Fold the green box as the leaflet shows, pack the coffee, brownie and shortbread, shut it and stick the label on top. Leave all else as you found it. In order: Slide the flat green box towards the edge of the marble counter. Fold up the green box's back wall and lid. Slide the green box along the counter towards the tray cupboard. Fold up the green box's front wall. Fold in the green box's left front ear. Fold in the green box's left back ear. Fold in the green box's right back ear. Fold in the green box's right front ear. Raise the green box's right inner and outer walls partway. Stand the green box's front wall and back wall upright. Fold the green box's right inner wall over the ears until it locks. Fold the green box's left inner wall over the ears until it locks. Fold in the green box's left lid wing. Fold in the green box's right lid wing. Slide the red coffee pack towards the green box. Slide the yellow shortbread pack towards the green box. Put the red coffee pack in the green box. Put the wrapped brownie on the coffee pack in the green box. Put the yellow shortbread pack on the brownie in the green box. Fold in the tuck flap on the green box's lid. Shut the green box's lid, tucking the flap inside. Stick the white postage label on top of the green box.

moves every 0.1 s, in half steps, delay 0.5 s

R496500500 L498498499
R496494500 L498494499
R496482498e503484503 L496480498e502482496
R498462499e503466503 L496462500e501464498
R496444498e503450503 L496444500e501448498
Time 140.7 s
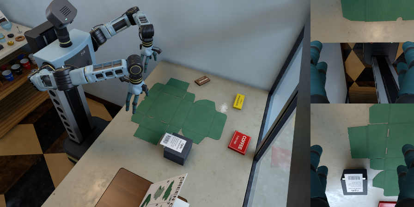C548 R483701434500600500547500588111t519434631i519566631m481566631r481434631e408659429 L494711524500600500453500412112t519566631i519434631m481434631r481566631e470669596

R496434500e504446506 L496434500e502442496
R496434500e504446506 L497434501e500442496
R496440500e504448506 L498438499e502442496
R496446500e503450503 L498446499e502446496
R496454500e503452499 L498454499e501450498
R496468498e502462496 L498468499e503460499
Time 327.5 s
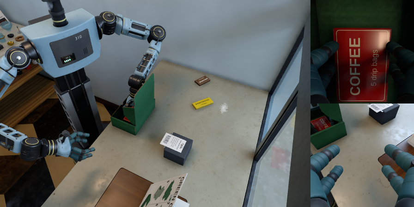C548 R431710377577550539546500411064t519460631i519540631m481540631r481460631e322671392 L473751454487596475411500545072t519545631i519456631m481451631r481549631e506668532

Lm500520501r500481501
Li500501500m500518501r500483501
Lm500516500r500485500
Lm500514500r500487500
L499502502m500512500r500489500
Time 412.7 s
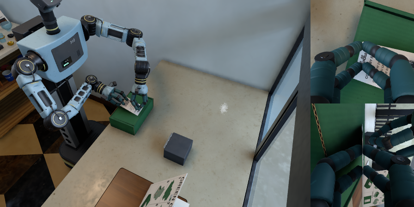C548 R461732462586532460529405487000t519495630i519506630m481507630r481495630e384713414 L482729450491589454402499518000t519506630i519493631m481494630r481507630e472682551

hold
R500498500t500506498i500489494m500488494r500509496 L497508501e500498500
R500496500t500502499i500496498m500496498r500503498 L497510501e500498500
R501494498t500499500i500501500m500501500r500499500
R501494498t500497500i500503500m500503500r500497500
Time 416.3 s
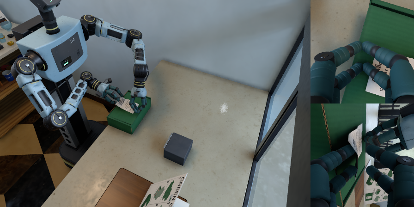C548 R453730466585534461531406486015t519482631i519514630m481514630r481483631e384714415 L481733449492588454402500518000t519506630i519493631m481495628r481507629e472684550

hold
hold
R500502500t500503499i500495499m500496499r500504499
R500506500t500506498i500491497m500491497r500509497 L500506500
R500508500t500508497i500488496m500489496r500512496 L500490500i500503498
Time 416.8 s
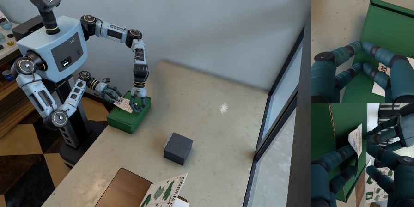C548 R451730467585534461531406486016t519482631i519514630m481514630r481483631e384715415 L481733449492588454402500518000t519506630i519493631m481495629r481508629e472684550

R500508500r500509497 L501472503m500499500
R498508499t500505499i500493498m500493498 L502460514r500498499
R497506501t500503500i500497499m500496499r500502500 L505456528m500501499r500498499
Rm500495499r500503500 L507458538498502499500
R497498501i500497499m500495498r500504499 L509462539
R505484498497502492500t500503499i500495498m500494497r500506498 L507474529500502500500t500499501i500501501m500495502r500505502
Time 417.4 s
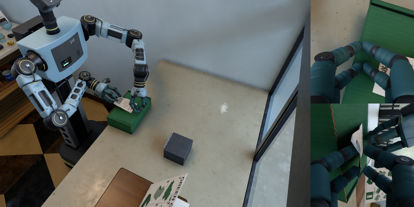C548 R451730467585534461531406486003t519488629i519507628m481507628r481490629e384715415 L481733449492589454402500518000t519506630i519493631m481495629r481508630e472684550

R514466493495504487500i500494498m500493497r500507498
R517454492494504484500t500504499e507496503 Lm500497501r500503501
R517450490493502486500e499500502 Li500503500m500500501r500500501
R525466487m500492496 Lr500498500
R531484483i500494497 Lt500498499m500502500
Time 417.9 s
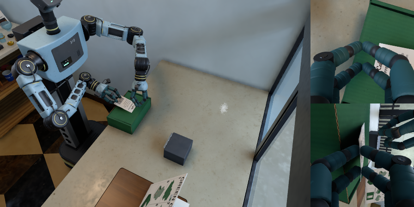C548 R451731467585534461531406486000t519490629i519504628m481505628r481491629e383715416 L482725455492588453402500518000t519506630i519493630m481493629r481507629e473681555

R525496487 Lm500503500r500497500
R514500493 Lm500504500r500497500
Ri500493497 Lm500504500r500496500
Lt500496498i500508497m500503498r500497498
Lt500495498m500503498r500496498
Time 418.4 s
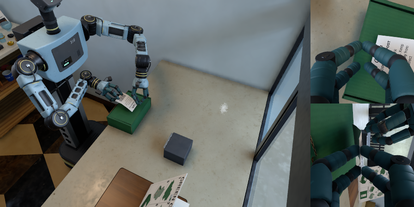C548 R455723465587525458522403489000t519491629i519504628m481505629r481492630e384715416 L483724456491588454402500518000t519507632i519493632m481490631r481510631e473680557

Lm500503498
Rm500491496 Li500507497
hold
R496498500
Lt500496499i500506497
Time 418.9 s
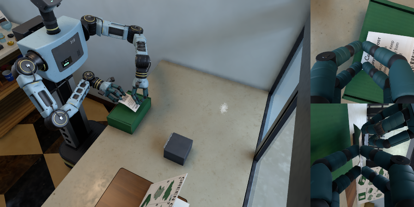C548 R459723464587524458522403489000t519491629i519503628m481505628r481492630e384714415 L483724456491588454402500519000t519506631i519493632m481493631r481507631e473680557

Rt500503499 Lt500497498
R497500501
hold
hold
hold
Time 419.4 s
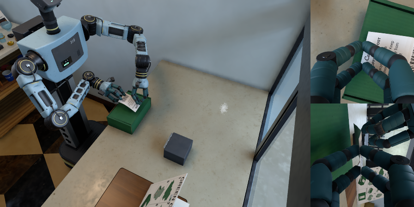C548 R458723464587524458522403489000t519491629i519503628m481504629r481492630e384714415 L483724456491588454402500518000t519506631i519494632m481493630r481507631e473680557

R498512504t500505498i500491495m500489494r500509496 Lm500503499
R497526507 L496500498t500497499i500505498
R496534509 L487508494
R495534507502500501500i500491495 L475518487
R494530504505500509500 L468530477i500504497m500504498
R492524503509500519500 L468536473t500497498
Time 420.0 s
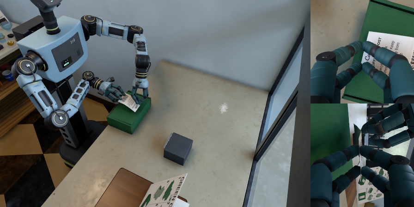C548 R458723464587524458522403489000t519490630i519503628m481504629r481492630e384714415 L483724456491588454402500518000t519506631i519494631m481493630r481507631e473680557

R493514501m500489493 L476536481
R496506500506498511500 L482534490t500498499
L492528499e498506499
L495524502
L497518501m500503499
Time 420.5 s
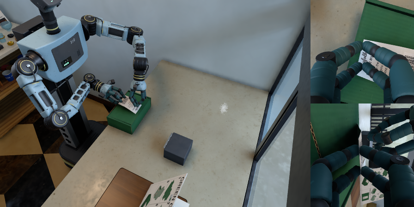C548 R458730465587527458524404488000t519491630i519503628m481504628r481492630e383716417 L480727454491588454402500519000t519506631i519494631m481494630r481507631e473681555

L497516501
L497516501
Ri500490494 Lt500498499
hold
hold
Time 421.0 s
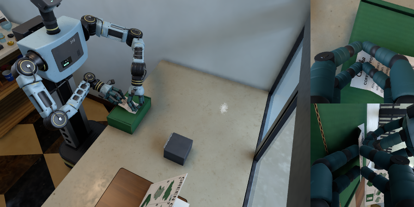C548 R457731465585534460531406485000t519491630i519503628m481503628r481491630e382716417 L477733452491588454402500518000t519507631i519494631m481494630r481507630e472684553

Rt500502499i500495497m500494497r500505498
Rt500501500i500500501m500501500r500500501
R500498500t500498500i500502500m500502500r500498500
Rt500496500i500504500m500504500r500496500 Li500504498
Rt500488500i500515501m500513501r500488500 Lm500502499
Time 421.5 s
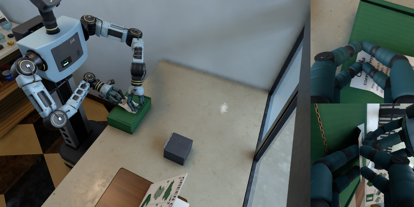C548 R457731465585534460531406485000t519491630i519503628m481503628r481491630e382716417 L477733452492588454402501519000t519507630i519494630m481494630r481507630e472684553

Rt500483501i500518502m500517502r500483500
Rt500483501i500515502m500515502r500483500
Rt500486501i500509501r500486500 Lr500498499
Rt500488501i500505501m500505501r500488500
Rt499489501m500503501r500490501 Lt500499499m500503500
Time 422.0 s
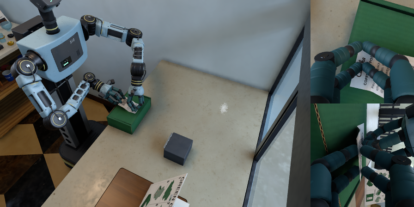C548 R457731465585534460531406485002t519487630i519506628m481507628r481489630e382716417 L477733452492588454402501519000t519507630i519494630m481494630r481507630e472684553

Rt500494501i500499500m500500501r500494501 Li500503499
R500508500t500502500i500493499m500494499r500504500
R501508498t500507499i500488497m500488497r500511498
R503504499t500508498i500487496m500486496r500513497
R503498497t500502500i500495498m500494498r500505499 L499514502m500502500
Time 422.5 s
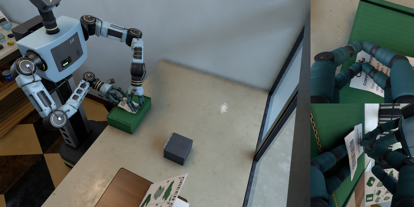C548 R457730465585534460531406485033t519474630i519524631m481523630r481475630e382716417 L477733452492588454402501519000t519507630i519494630m481493629r481506629e472684553

R503494499t500502500i500498500m500498500r500502500
Rt500499502i500502502m500503502r500497502 Li500504498
Lt500498499
R500498500
Rt500501500i500501501e507494499
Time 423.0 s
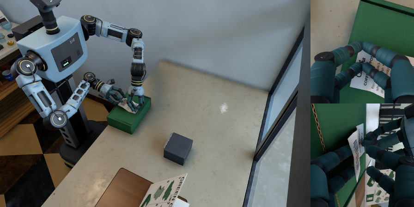C548 R457731465585535460531406485015t519481629i519512628m481512628r481484628e382716417 L477733452492588454402501519000t519507630i519494630m481494629r481507629e472684553

Rt500501500m500501501
Ri500501501
Li500503499
Rt500499500m500501500
hold
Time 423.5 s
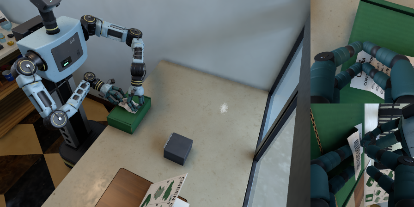C548 R458730465585534460531406485017t519480631i519514630m481514630r481482630e382716417 L477733452492588454402500519000t519507630i519494630m481494629r481507629e472684553

R501500498 Lr500498500
Ri500501500r500499501
R503500499
hold
hold
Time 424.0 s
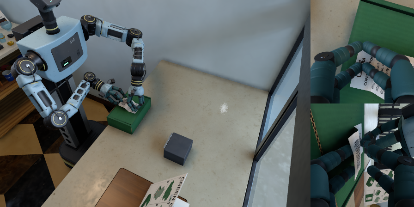C548 R458730465585534460531406485018t519481631i519515631m481516631r481482630e383715416 L477733452492588454402500519000t519507630i519494630m481494629r481507629e472684553

hold
hold
R495500502
R489500504
R487502505
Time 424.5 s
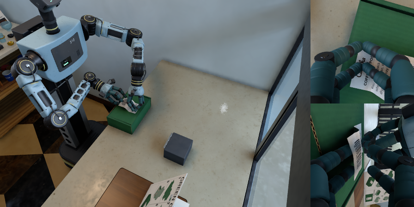C548 R458730465585534460530406485019t519480631i519516631m481516630r481481631e383715416 L477733452492588454402500519000t519507630i519494630m481494629r481507629e472684553

R487502505
R487500505
R485498509
R481498509 Lm500501500
R480498511
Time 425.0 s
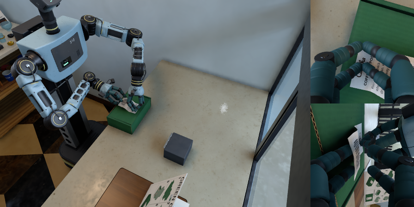C548 R457730465585534460531406485019t519480631i519516631m481516630r481481631e383715416 L477733452492588454402500519000t519507630i519494630m481494629r481507629e472684553

R500498500500500500500 L497498501
R503498499
hold
hold
hold
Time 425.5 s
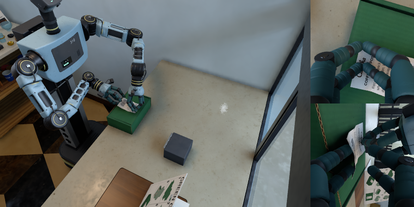C548 R456730466585534459530406485021t518479631i519516631m481516630r481479632e382716417 L477733452491588454402500519000t519507630i519494630m481495629r481508629e472684553

hold
L498504499i500504499
R499500502501500503500 L498508499
R500500500507502514500 L498512499m500502500
R505500498514502528500 L498516499i500504498
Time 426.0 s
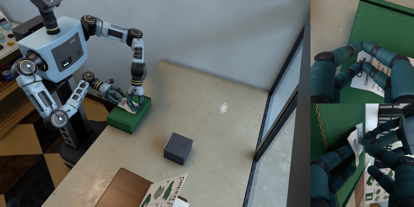C548 R456730466585534459530406485019t519480631i519516631m481516630r481480631e382716417 L477733452491588454402500518000t519507630i519494630m481494629r481507630e472684553

R506500496519500537500 Lr500497499
R509502495520500539500
R508502497520500539500e515496506
R508504497520500539500
R509504495520500539500 L500516500
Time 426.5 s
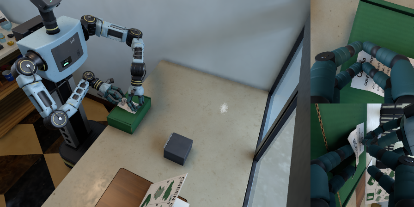C548 R456730466583538460534407483019t519481631i519516631m481516630r481480631e382716417 L477733452492588454402500518000t519507630i519494631m481494629r481507630e472684553

R508504497518500539500 Lm500502500
R504504495512500527500
R503502497t500494501i500509501m500509501r500494500
Rt500493501 Li500503499m500502500
Rt500493500i500507500
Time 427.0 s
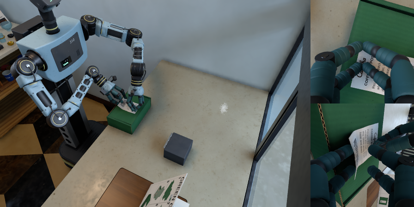C548 R457731465568565467558424471019t519481631i519516631m481516630r481481631e384716418 L477733452492588454402500518000t519507630i519494630m481494629r481507630e472684553

R500500500500500500500
L497516501
Lm500502500
hold
Rt500502500 Lm500503500
